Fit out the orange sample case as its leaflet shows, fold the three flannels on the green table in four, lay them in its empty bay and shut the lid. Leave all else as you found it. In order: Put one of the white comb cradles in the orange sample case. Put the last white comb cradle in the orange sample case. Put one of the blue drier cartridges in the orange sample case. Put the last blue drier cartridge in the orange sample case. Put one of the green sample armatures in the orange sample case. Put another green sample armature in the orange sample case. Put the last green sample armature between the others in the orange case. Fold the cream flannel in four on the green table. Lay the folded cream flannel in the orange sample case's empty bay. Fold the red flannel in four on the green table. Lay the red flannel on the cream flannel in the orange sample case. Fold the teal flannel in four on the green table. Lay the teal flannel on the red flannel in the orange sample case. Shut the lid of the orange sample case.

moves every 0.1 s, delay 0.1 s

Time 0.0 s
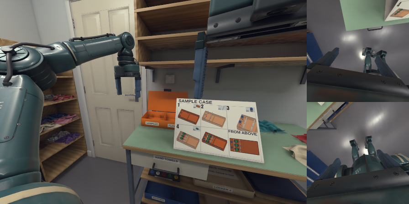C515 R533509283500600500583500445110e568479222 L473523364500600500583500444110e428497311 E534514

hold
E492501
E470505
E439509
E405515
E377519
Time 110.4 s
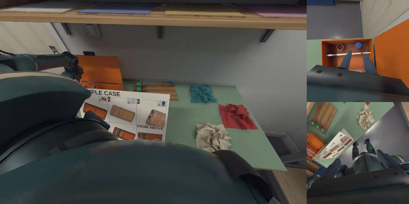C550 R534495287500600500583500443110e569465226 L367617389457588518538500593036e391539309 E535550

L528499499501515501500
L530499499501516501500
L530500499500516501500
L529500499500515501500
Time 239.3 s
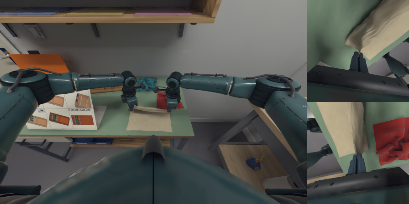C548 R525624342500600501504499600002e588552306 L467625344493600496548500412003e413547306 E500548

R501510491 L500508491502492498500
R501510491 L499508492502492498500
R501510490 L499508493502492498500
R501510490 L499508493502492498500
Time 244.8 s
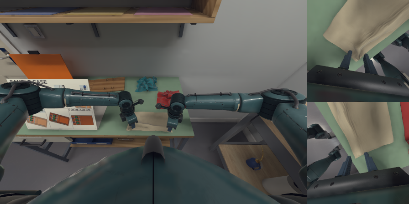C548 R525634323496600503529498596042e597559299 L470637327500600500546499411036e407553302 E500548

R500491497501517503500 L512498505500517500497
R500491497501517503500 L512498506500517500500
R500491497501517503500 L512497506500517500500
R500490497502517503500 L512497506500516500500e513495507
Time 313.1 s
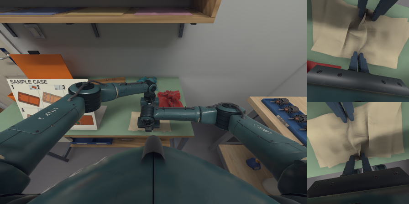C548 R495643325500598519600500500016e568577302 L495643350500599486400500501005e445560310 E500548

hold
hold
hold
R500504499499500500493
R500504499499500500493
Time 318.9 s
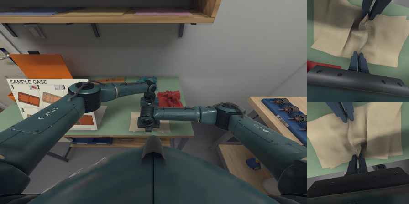C548 R495643324500598519600500499006e568577302 L495643350500599486400500501005e445560310 E500548

R500488500 L501487500
R500487500 L501487500
R500488500 L500488500
R501493500 L500493500
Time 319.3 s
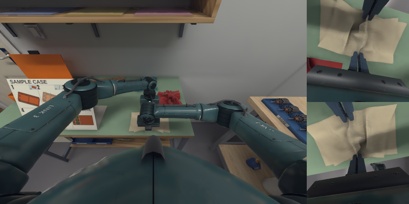C548 R495638324500598519600500500002e569574303 L495637350500599486400500501005e442557311 E500548

hold
R500500500
hold
hold
R499505499
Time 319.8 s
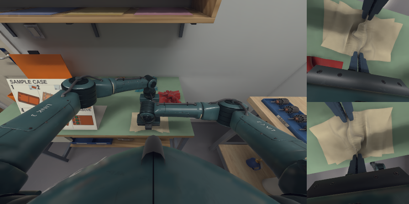C548 R495637324500598519600500499002e569574303 L495636349500599486400500501005e442556311 E500548

R499509499
R499512499
R499511499500500501510
R499508499500500501507
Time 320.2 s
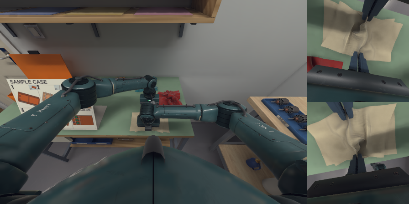C548 R495640324500598519600500499002e568575303 L495636349500599486400500501005e442556311 E500548

R500504500500500500514
R500502500
hold
R500501498
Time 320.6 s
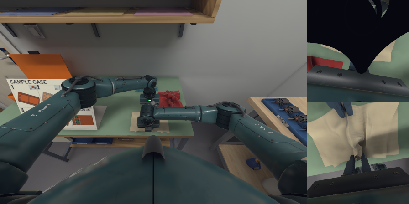C548 R495642324500598519600500499019e568577302 L495636349500599486400500501005e442556311 E500548

R500501497
R500501496
R500500496
R500501495500500500503
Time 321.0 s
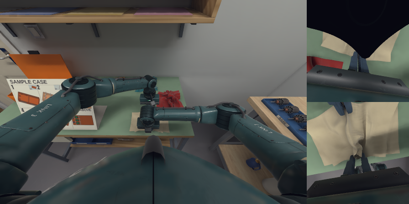C548 R495642322500598519600500500019e568577302 L495636349500599486400500501005e442556311 E500548

R500501496
hold
hold
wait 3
R500500498500501500497
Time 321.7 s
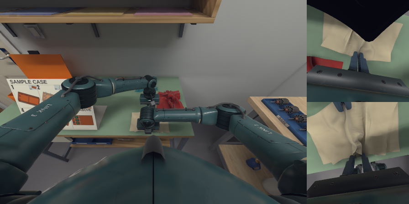C548 R495643321500598519600500500022e568577301 L495636349500599486400500501005e442556311 E500548

R500500497
R500500496
R500500497500500500481
hold
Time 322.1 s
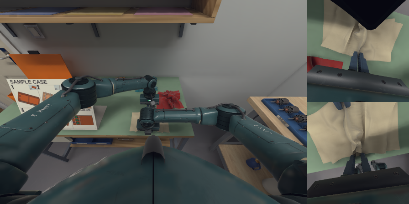C548 R495642320500598519600500499015e568578301 L495636349500599486400500501005e442556311 E500548

R499501499
hold
hold
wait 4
R500493500 L500497500
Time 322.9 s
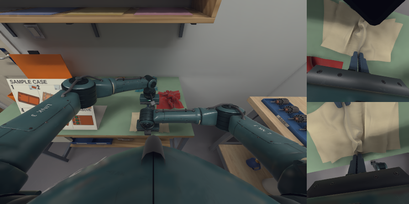C548 R495643320500598519600500499002e568578301 L495636349500599486400500501005e442556311 E500548

R501486501 L500493500
R501483502e502490505 L500491500
R501484501 L500491500
R500484501 L500492500
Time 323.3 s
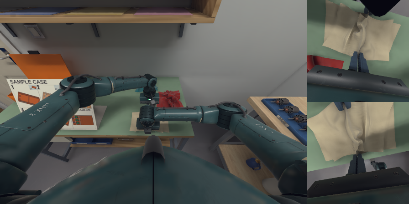C548 R495638320500598519600500499002e569575303 L495633349500599486400500501005e441555311 E500548

R500483501 L500492500
R500483501 L500492500e499492502
R501484501 L500492500
R501490500 L500495500
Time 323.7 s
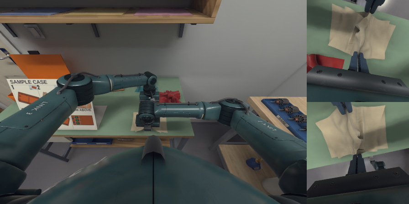C548 R495630321500598519600500499002e570572304 L495630350500599486400500501005e441552312 E500548

hold
hold
L500500500
R499499500 L500498500
R500492500 L500491500
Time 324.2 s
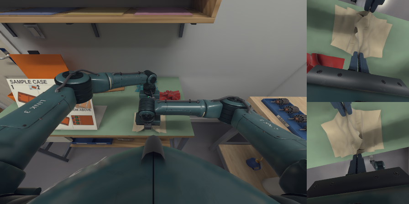C548 R495629320500598519600500499002e570572304 L495629349500599486400500501005e440551312 E500548

R500484500 L500483500
R501479500 L500479500
R501479500 L500479500
R500479500 L500479500
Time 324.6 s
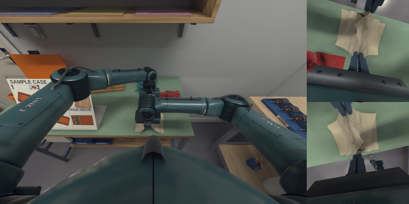C548 R495622320500598519600501499002e570569306 L495622349500599486400500501005e439548312 E500548

R500479500e499488505 L500479500
R500478500e499487505 L500478500
R500479500e499488505 L500479500
R500480500 L500480500
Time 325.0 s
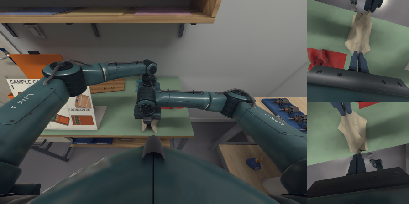C548 R495613320500598519600501498002e570565307 L495613349500599486400500501005e437543312 E500548

R501481500 L500480500
R500487500 L500487500
hold
hold
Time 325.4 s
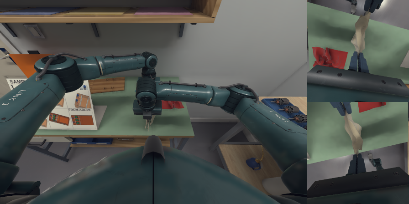C548 R495607320500598519600501499002e569562309 L495607349500599486400500501005e436540313 E500548

hold
hold
hold
L500500500
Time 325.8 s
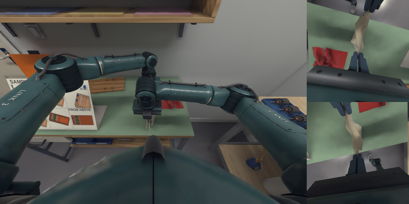C548 R495607320500598519600500498002e569562308 L495607349500599486400500501005e436540312 E500548

hold
hold
hold
hold
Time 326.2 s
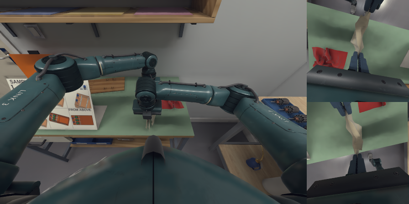C548 R495607320500598519600501498002e569562308 L495607349500599486400500501005e436540312 E500548

hold
hold
hold
hold
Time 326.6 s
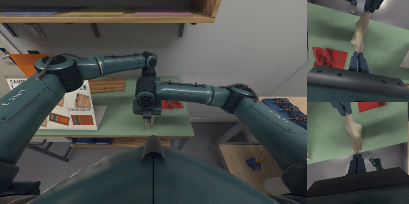C548 R495607320500598519600501498002e569562308 L495607349500599486400500501005e436540312 E500548

hold
hold
hold
hold
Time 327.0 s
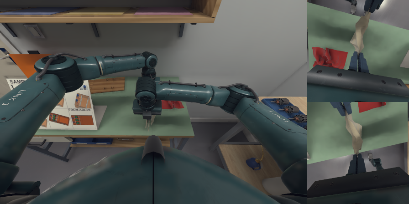C548 R495607320500598519600501498002e569562308 L495607349500599486400500501005e436540312 E500548

hold
hold
hold
hold
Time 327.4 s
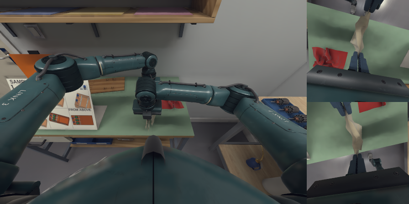C548 R495607320500598519600501498002e569562308 L495607349500599486400500501005e436540312 E500548

hold
hold
hold
hold
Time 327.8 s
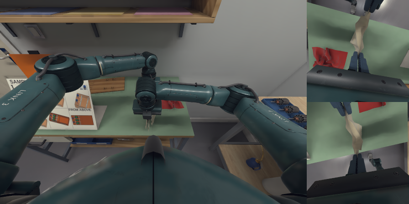C548 R495607320500598519600501498002e569562308 L495607349500599486400500501005e436540312 E500548

hold
R502498501500495500500 L496499500500495500500e496496500
R503498501500490500500 L493498500500491500500
R503497501499488500500 L491497500499488500500
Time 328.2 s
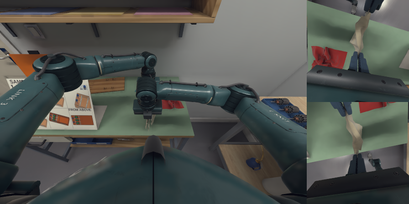C548 R496606321499598519600500503002e570562308 L494607349500599486400500496005e436540312 E500548

R503498501499488499500 L491497500499488500500
R503497502499488499500 L491497501499488500500
R503498502499487500500 L491497500499488499500
R503498503499485500500 L489497500499486499500
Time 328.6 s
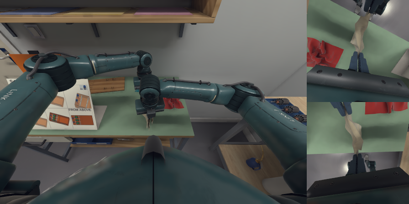C548 R497605321497598517598500520002e573560308 L491605349503599485402500479005e432539312 E500548

R503498505499483500500 L488498500499483500500
R504497507500483500500 L487498501500482500500e485494498
R504497507500482500500 L487498501500482500500e484494496
R503498508500482500500 L488498500500482500500
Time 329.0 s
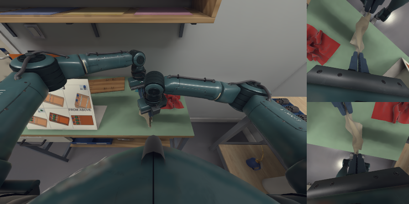C548 R498604324492599515589500546002e577558308 L485604350508599485411500454005e424538310 E500548

R503500510500482500500 L488500499500482500500
R503500511500482500500 L488500500500482501500
R503500511500482500500 L489500500500482500500
R502500513500482500500 L489500501500482500500
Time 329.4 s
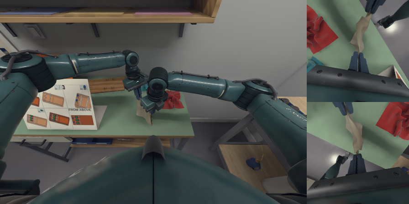C548 R500604327489599513576500565002e579557308 L481604349511599487425500434005e419538309 E500548

R501500514500482500500 L489500501500483500500
R501500515500482501500 L490500501500483500500
R501500515500482501500e501494501 L490500501500482500500e488495495
R500500516501482500500 L491500501500482500500
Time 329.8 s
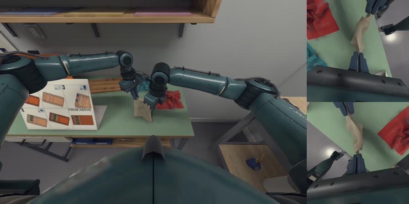C548 R500604334485599509554501584002e580555308 L476604350514599491446500416005e412537306 E500548

R499500517501482500500 L492500501500482500500
R499500517500482500500 L492500501500482500500
R499499518500482500500 L492500502500482500500
R498499519500482500500 L493500503500482500500
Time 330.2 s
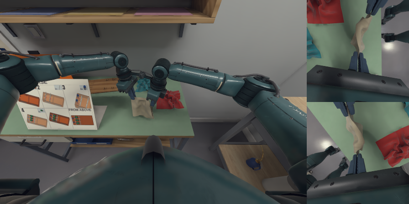C548 R500604341484599505530500595002e577554309 L473604350516599495470500405005e408536304 E500548

R497500520501482500500 L494500503500482500500
R496500521501482500500 L494500503500482500500
R497500520500483500500 L494500503500483501500e494495496
R498500513500489500500 L496500502500489500500
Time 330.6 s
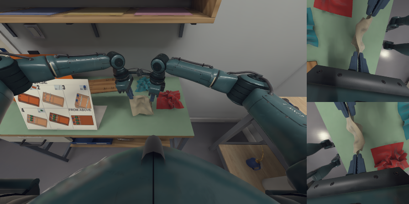C548 R499604349483599502508500600002e573553310 L470604351517599498492500400005e406536303 E500548

hold
L500500499500500500500
hold
L500500500
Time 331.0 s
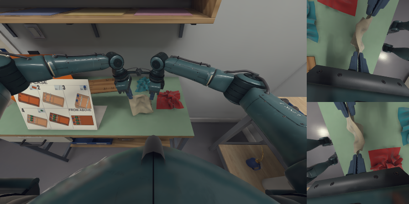C548 R499605351483599501502500600002e571553311 L470605351517599500499500400005e406536303 E500548

hold
hold
hold
R500500500500499500500
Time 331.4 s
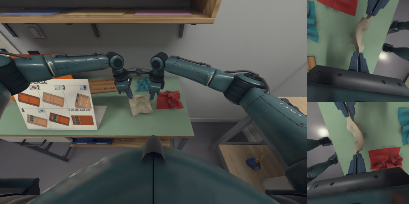C548 R499605351483599501502500600002e571553311 L470605352517599500499500400005e406536303 E500548

hold
hold
hold
hold
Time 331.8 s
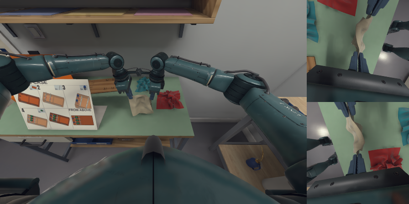C548 R499605351483599501501500600002e571553311 L470605352517599500499500400005e406536303 E500548

hold
hold
hold
hold
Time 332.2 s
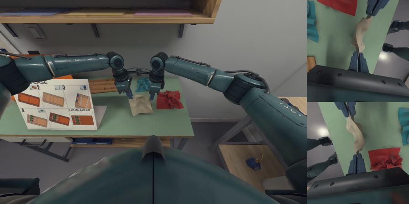C548 R499605351483599501501500600002e571553311 L470605351517599500499500400005e406536303 E500548

hold
hold
hold
hold
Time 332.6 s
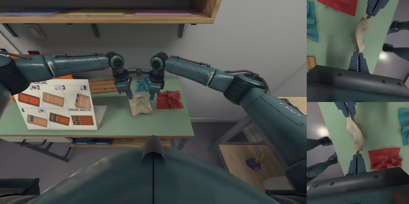C548 R499605351483599501501500600002e571553311 L470605352517599500499500400005e406536303 E500548

hold
hold
hold
hold
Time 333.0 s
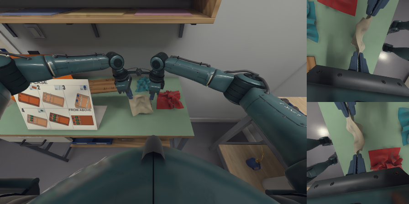C548 R499605351483599501501500600002e571553311 L470605352517599500499500400005e406536303 E500548

hold
R499501506 L499501506501500500500
R498502512501500500500 L498502511
R497502515502500500500 L497503514502500500500
R497502515 L497503514
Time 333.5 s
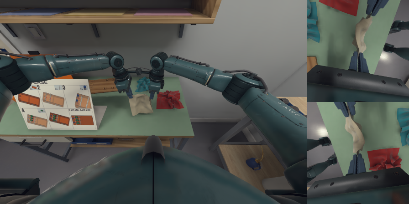C548 R498605353483599501501499600002e569553311 L469605354517599501499501400005e407536303 E500548

R497502515502500500500 L497502515502500500500
R497502514502500500500 L497502515
R496504514502500500500 L497504514502500500500
R495506514502500500500 L496506514503499500500
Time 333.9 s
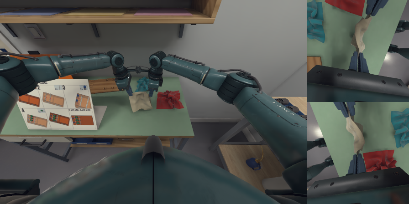C548 R497606360484599504501497600002e564552311 L468606361517599503499503400005e409538305 E500548

R496507514503500500500 L496508514
R497507512503500500500 L496508512503500500500
R498508505503500500500 L498508504
R498509495503500500500 L499508496503500500500
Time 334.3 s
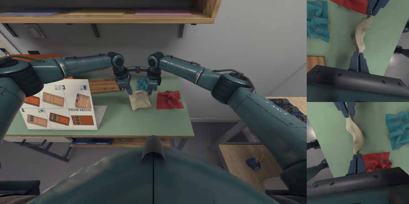C548 R496609365484598507501494600002e561553312 L467609365517598506499506400005e411540305 E500548

R500508488503500500500 L500507489503500500500e491497496
R500507486502500500500 L500506486503500500500
R500505485502500500500e513500499 L499505486503500500500
R500506485502500500500e512501499 L499506485502500500500
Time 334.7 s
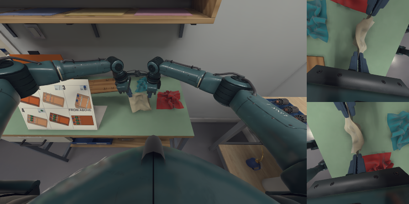C548 R495612361484598511501489599002e565555311 L466612361517598510499511401005e406539303 E500548

R500507484503500500500 L499507484502500500500
R500508483503500500500 L500507484503500500500
R500509482503500500500 L500509483504500500500
R500509482503500500500 L500509483504500500500
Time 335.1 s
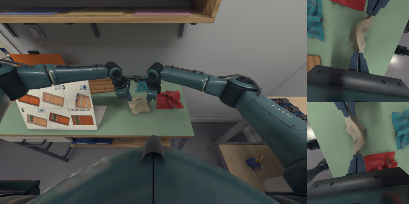C548 R495615354484597515501485599002e570557310 L466615354517598514499515401005e401539300 E500548

R500509484503500500500 L500509485503500500500
R500509487503500500500 L500509487503500500500
R500510488502500500500 L500510488502500500500
R500510488502499500500 L499510488502500500500e496501497
